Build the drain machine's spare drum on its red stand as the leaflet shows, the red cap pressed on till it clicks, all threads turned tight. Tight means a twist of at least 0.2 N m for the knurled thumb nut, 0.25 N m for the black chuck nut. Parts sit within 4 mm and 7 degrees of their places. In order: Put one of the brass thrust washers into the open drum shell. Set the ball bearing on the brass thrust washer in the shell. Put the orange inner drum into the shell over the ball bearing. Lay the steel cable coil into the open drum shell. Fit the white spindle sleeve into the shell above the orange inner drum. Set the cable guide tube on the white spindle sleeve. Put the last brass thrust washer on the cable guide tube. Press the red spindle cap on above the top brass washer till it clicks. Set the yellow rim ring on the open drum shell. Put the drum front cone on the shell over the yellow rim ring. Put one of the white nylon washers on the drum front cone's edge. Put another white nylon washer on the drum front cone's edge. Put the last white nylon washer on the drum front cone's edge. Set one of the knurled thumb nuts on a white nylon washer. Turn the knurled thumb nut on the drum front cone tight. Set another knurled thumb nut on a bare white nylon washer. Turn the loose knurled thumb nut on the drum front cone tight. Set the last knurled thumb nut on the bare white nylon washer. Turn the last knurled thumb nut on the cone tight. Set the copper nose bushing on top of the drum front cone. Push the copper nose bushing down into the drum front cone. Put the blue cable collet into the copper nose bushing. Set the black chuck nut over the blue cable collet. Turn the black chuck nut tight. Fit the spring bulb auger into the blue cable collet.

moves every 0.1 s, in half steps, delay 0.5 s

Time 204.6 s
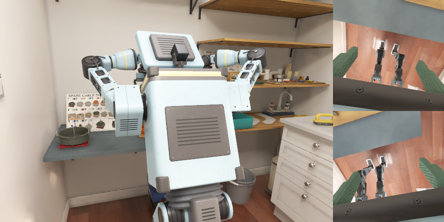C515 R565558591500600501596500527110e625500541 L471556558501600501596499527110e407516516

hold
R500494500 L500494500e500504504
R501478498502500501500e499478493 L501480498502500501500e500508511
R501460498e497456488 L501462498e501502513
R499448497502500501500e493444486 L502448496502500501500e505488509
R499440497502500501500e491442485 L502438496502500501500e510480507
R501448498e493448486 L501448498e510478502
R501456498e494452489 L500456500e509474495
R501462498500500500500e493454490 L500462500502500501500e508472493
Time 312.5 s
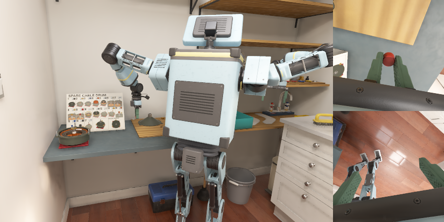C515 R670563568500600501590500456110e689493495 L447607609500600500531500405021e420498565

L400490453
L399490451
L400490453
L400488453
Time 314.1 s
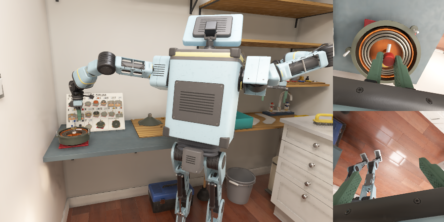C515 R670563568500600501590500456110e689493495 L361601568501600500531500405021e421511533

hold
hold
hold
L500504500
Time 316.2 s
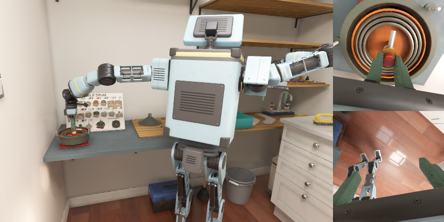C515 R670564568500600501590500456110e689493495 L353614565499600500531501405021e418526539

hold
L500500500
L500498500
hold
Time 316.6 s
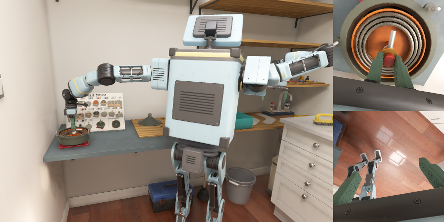C515 R670563568500600501590500456110e689493495 L353614565500600500531500405021e418526539

hold
L500498500500500500511
hold
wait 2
L502498499
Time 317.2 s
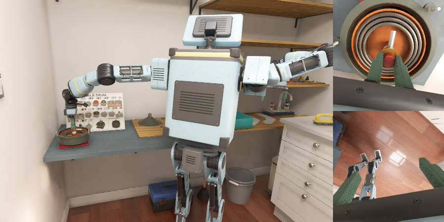C515 R670563568500600501590500456110e689493495 L353614565500600500531500405021e418526539

L502484501
L507466504500498500493
L527454515
L550452527500498500500
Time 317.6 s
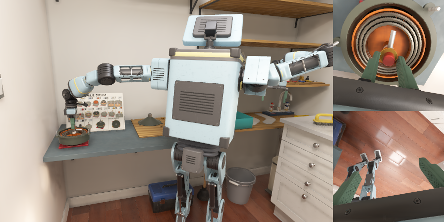C515 R670563568500600501590500456110e689493495 L353613565500600500531500405032e418526539

L571462541500498500500
L587476551499496498500
L592488555499496498500e513442500
L592496555502496499500e509448510
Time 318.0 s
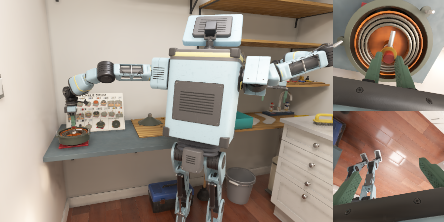C515 R670563568500600501590500456110e689493495 L355608566500600500532500405025e418523537

L594502555502496499500
L594506555499494498500
L595508557499494498500
L592508555
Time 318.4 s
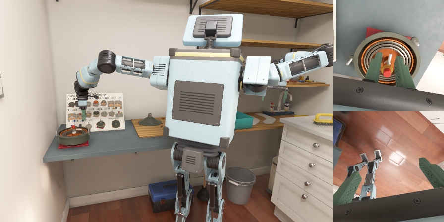C515 R670563568500600501590500456110e689493495 L371601575500600500533500406025e421509533

L592508555502496499500
L592508555500494500500
L592508554499494498500
L592508555499494498500
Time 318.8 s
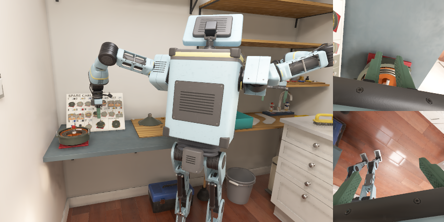C515 R670563568500600501590500456110e689493495 L391602587499600500537500407025e423498536

L592508555500494500500
L592508555500494500500
L592508555500494500500e491522553
L592508555500494500500e489532552
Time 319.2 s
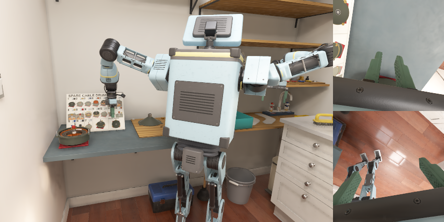C515 R670563568500600501590500456110e689493495 L411603599499600500540500408025e423493546

L592508555502494499500
L592508554499494498500
L592508555499494498500
L592508555500494500500
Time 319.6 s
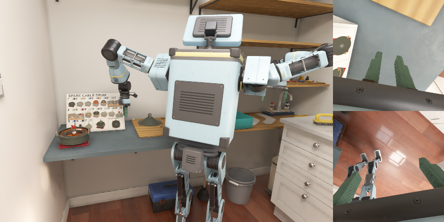C515 R670563568500600501590500456110e689493495 L431605611499600500543500410025e422493559

L592508555500494500500
L592510555500494500500
L592508555500494500500
L592508555
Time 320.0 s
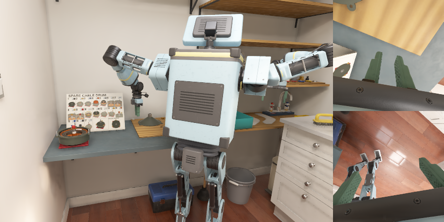C515 R670563568500600501590500456110e689493495 L451607623500600500547500412025e420501571

L592508555502496499500
L593508557502494501500
L592508555501494502500
L593508557500496500500e562564573
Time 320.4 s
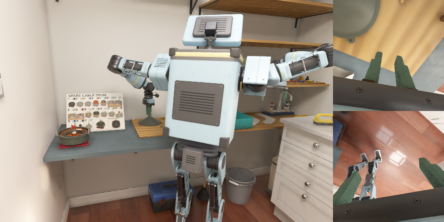C515 R670563568500600501590500456110e689493495 L471609635500600500551500414025e421514588

L592508555500496500500e569554569
L592508555502496499500
L592508555502496499500
L592512555500496500500
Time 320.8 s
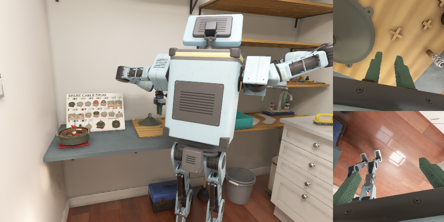C515 R670563568500600501590500456110e689493495 L491610647500600500555500416025e429531604

L592512555500496500500
L592516555502496499500
L590522554502496499500
L585530551502496501500
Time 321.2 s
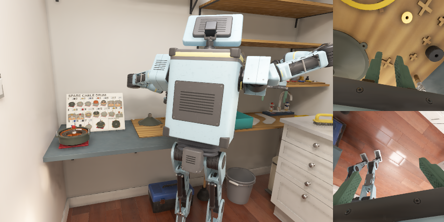C515 R670563568500600501590500456110e689493495 L511612659500600500557500418025e443543619

L569538542
L552544532502498499500e567514513
L529542518
L511532507
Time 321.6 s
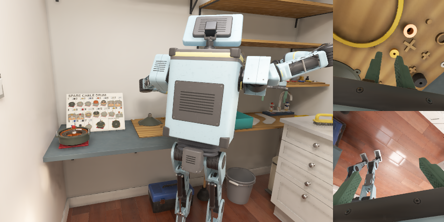C515 R670563568500600501590500456110e689493495 L531615671500600499560499420025e463552630

L501518502
hold
hold
L498518499
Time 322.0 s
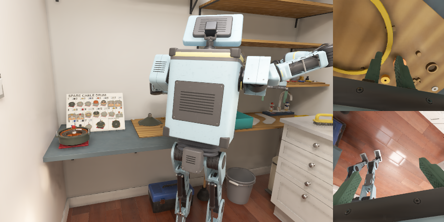C515 R670563568500600501590500456110e689493495 L545624679500600499562500421025e482557635

L498532499
L498534499
L498524501
L499516498
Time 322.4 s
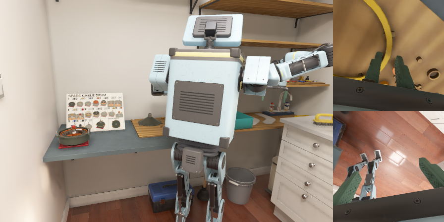C515 R670563568500600501590500456110e689493495 L546627680500600500562500421025e485558635

hold
hold
L500498500500500500475
hold
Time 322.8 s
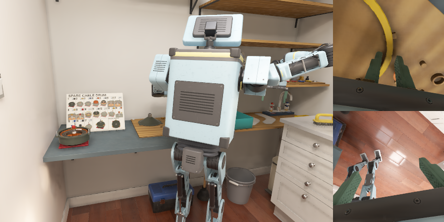C515 R670563568500600501590500456110e689493495 L546632679500600500562500421025e486560634

hold
hold
hold
hold
L498482501
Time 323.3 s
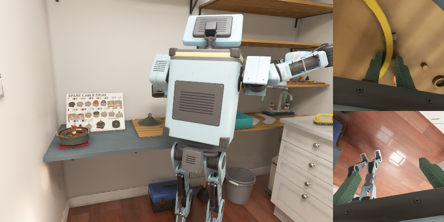C515 R670563568500600501590500456110e689493495 L546634679500600500562500421024e486561633

L495462497
L482444489500494500500
L463434476500488500500
L443432463500484500500
L427440451498480501500
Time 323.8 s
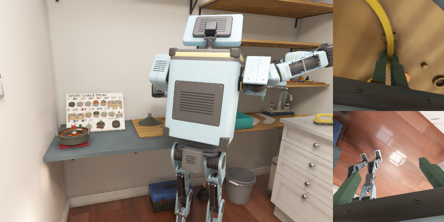C515 R670563568500600501590500456110e689493495 L545634679500600500562500421010e486561633

L416456444498478501500e403466471
L411464441498476501500
L410470440498474501500
L410474440498472501500
